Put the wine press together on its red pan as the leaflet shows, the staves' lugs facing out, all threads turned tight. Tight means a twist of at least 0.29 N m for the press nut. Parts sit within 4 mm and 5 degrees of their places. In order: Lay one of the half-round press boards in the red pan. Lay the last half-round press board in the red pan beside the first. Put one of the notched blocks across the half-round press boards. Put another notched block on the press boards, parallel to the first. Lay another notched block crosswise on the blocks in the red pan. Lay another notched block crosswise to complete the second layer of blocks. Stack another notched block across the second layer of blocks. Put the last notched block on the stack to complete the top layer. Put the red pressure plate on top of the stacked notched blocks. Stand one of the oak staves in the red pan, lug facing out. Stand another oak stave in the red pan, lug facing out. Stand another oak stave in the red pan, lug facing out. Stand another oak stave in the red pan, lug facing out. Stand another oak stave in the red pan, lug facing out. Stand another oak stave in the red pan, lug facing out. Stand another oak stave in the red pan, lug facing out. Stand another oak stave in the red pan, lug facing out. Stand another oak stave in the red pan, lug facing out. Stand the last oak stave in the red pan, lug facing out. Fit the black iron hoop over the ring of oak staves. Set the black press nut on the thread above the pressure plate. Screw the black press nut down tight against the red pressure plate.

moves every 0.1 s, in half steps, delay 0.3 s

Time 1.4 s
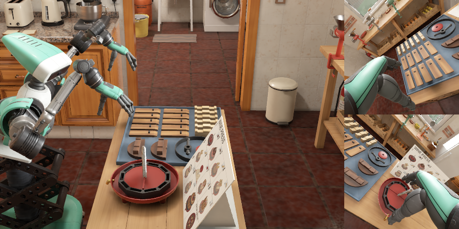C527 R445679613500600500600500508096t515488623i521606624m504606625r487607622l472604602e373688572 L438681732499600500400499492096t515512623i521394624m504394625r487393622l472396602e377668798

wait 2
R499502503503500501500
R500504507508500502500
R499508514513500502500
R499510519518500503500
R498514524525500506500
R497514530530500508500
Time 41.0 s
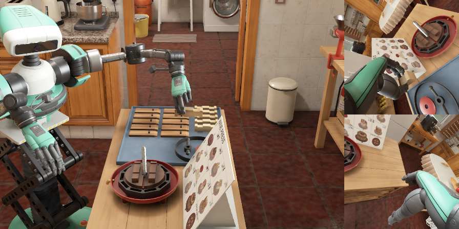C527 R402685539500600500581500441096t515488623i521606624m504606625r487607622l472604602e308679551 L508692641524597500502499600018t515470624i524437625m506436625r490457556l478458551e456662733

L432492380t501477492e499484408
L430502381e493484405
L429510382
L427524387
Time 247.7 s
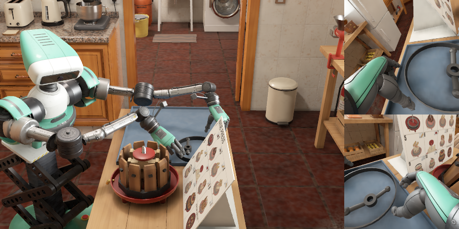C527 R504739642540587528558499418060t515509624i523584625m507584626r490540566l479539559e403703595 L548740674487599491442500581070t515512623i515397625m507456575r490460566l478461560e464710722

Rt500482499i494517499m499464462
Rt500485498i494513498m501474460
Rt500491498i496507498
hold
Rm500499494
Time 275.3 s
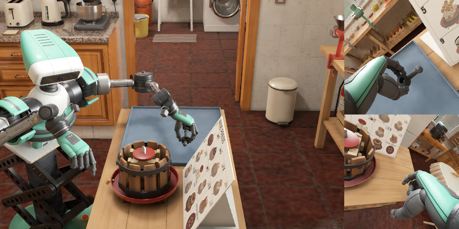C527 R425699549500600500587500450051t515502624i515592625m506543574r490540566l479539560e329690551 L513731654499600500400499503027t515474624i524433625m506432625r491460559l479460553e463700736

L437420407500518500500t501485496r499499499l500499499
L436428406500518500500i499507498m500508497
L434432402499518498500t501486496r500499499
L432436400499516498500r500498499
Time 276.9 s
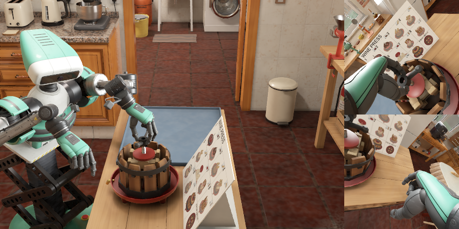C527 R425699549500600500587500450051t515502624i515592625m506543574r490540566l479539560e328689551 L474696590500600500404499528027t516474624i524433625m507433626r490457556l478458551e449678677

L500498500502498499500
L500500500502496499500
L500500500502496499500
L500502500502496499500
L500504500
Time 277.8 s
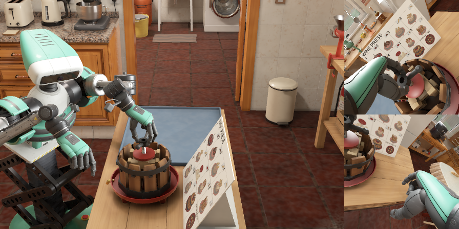C527 R425699549500600500587500450051t515502624i515592625m506543574r490540566l479539560e328689551 L474697590500600502403500525027t516474624i524433625m507433626r490457556l478458551e448678676

L498510501
L498508501
L500508500
L501508502
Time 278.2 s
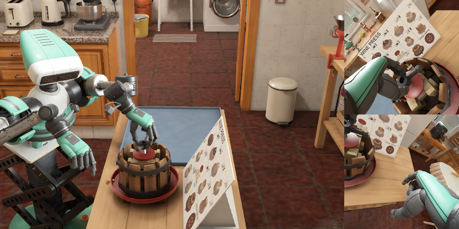C527 R425699549500600500587500450051t515502624i515592625m506543574r490540566l479539560e328689551 L474700590500600502403500525027t516474624i524433625m507432626r490457556l478458551e449679676

L499506503
L500496500
L500496500
hold
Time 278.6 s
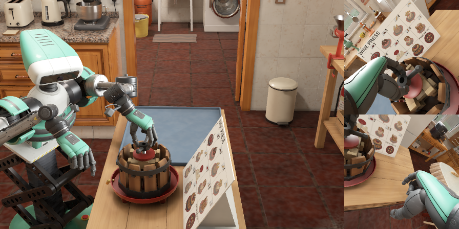C527 R425699549500600500587500450051t515502624i515592625m506543574r490540566l479539560e328689551 L474702590501600501403500525027t516474624i524433625m507433626r490457556l478458551e450680677

hold
Lt501483496
hold
L499498503500508500500
L499498503499522498500
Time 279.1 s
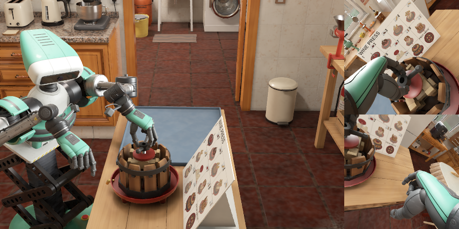C527 R425699549500600500587500450051t515502624i515592625m506543574r490540566l479539560e328689551 L474701590500600502403500525027t516474624i524433625m507433626r490457556l478458551e450680676

L499498503499540498500
L499498503500560500500t500484496i499507498
L499498503500576500500t499485496m499508497
L498498501500586500500
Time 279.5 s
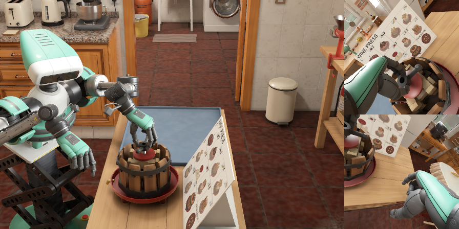C527 R425699549500600500587500450051t515502624i515592625m506543574r490540566l479539560e328689551 L474701590501600501406501534027t517474624i524433625m507433626r490457556l478458551e451681678

L499498503497590499500e525524539
L499498503497592499500i499508498
L499498503498590501500t498484496i499509498
L499498503498588501500m500509497
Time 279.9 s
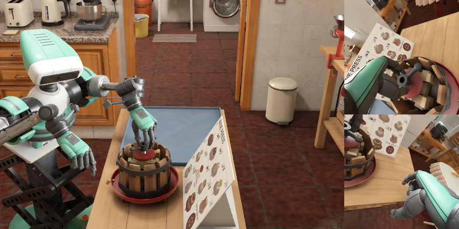C527 R425699549500600500587500450051t515502624i515592625m506543574r490540566l479539560e328689551 L474701590502600501438500578027t517474624i524432625m506433626r490457556l478458551e457686686

L499498503498582501500
L499498503498574501500m500510496
L498498501498560501500
L497498502498546501500
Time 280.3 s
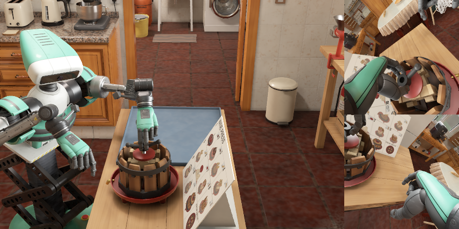C527 R425700549500600500587500450051t515502624i515592625m506543574r490540566l479539560e328689551 L474702590502600499496501600027t516474624i524432626m506432626r490457556l478458551e458690689

L498498504500530500500t498486496i499508498m500509496
Lt499486496
hold
hold
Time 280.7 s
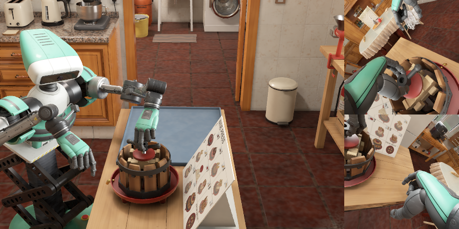C527 R425699549500600500587500450051t515502624i515592625m506543574r490540566l479539560e328689551 L474702590500600498534502594027t515474624i524432626m506432626r490457556l478458551e455689682

L499494503t500492498i500505499m500506498
L498490501t500499500i500501500m500501500
L498490501t500501500i500499500m500499500
L499488503t500501500i500498500m500499500
L499478503t500502500i500498500m500498500
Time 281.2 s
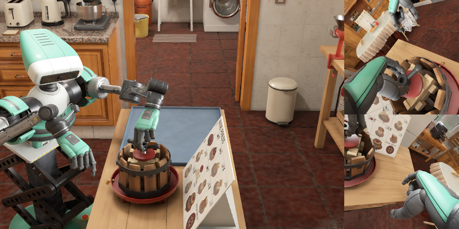C527 R425700549500600500587500450051t515502624i515592625m506543574r490540566l479539560e328689551 L474701590500600498537502593027t515474624i524432626m506432626r490457556l478458551e454688681

L498464501t500503500i500498500m500498500
L498456501t500507500i499494500m500493499r500501502l500501501
L498458501m500494499r500502506l501502505
L498474501r500501504l500501504
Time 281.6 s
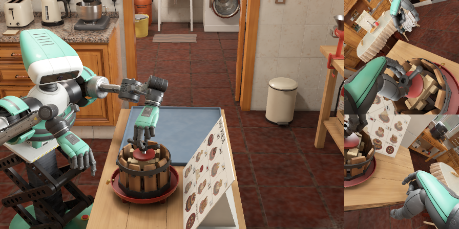C527 R425699549500600500587500450051t515502624i515592625m506543574r490540566l479539560e328689551 L474698591500600498537502593032t515476624i524429626m506429626r490457556l478458551e453686680

L500490500r500502506l501502504
Lr500501505l501502503
Lm500501500r500502503l501501503
Lr500500501
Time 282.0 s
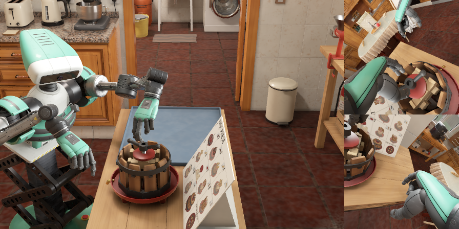C527 R425699549500600500587500450051t515502624i515592625m506543574r490540566l479539560e328689551 L474691591500600498537502593044t515482624i523423626m506423625r490458561l478460555e451681678

Lt515494501i501491500m501496501r500500501l500499501
Lt541473493i502466494m500479503r500501515l500501505
Lt552451477i503447482m500455498r497476548l496493529
Lt535437461i502452477m498441484r492425549l487461545
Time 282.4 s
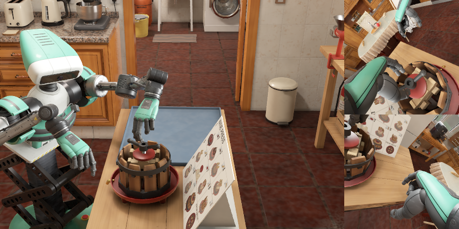C527 R425699549500600500587500450051t515502624i515592625m506543574r490540566l479539560e328689551 L474691590500600498537502593044t516483624i524423626m506423625r490460565l479461558e451680678

Lt503439456m498453480r493397512l478425525
Lt487460470i500489491r496422483l484429499
Lt490485489i500492492m500490491r500475487l496457482
Lt495499502i501499499m500503502r501499499l501488492
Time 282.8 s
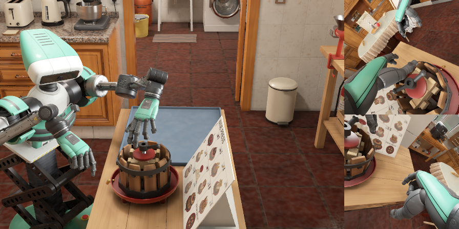C527 R425699549500600500587500450051t515502624i515592625m506543574r490540566l479539560e328689551 L474691590500600498537502593043t573425595i527367607m505367619r485411622l468441601e451680678

Lt495508511i502509508m500548519r501525515l502503502
Lt487514516i502524519m500596499r505576509l507543516
Lt478518515i501526518m501594457r507596469l516578494
Lt477513508i500519511m502554442r505567444l516570459
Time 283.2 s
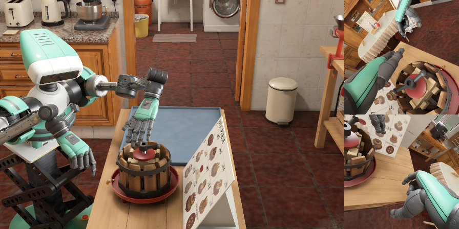C527 R425699549500600500587500450051t515502624i515592625m506543574r490540566l479539560e328689551 L474691590500600498537502593027t561400577i527360601m505356611r483364605l459381589e451680678

Lt486508502i500510505m501513463r502523452l517532453
Lt495503499l505503473
Lt500503501m500500494r500500495l500500492
Li500501500m500499495r500500498l500500497
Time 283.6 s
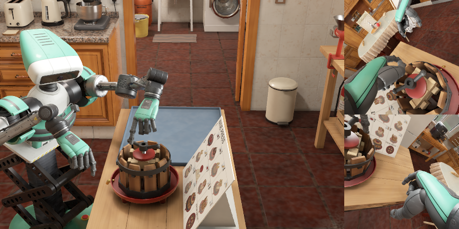C527 R425699549500600500587500450051t515502624i515592625m506543574r490540566l479539560e328689551 L474691591500600498537502593000t535418594i529388620m506460574r490463572l478463572e451680678

L500498507503490501500t500502501r500500498l500500498
L502496515507480500500r500500498l500500498
L505496525510468501500t499501500r500500498e524500533
L506494529514458501500t499500500r500500498l500500499e521494532
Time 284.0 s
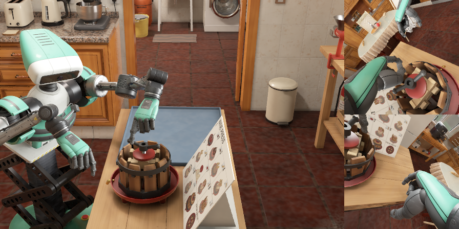C527 R425699549500600500587500450051t515502624i515592625m506543574r490540566l479539560e328689551 L474691591500600498537502593000t534421594i529390622m506460565r490463562l478463556e451680678

L508494533515454503500r500499498
L505492532515454503500r500499499
L506494534515456503500
L505494532517456502500
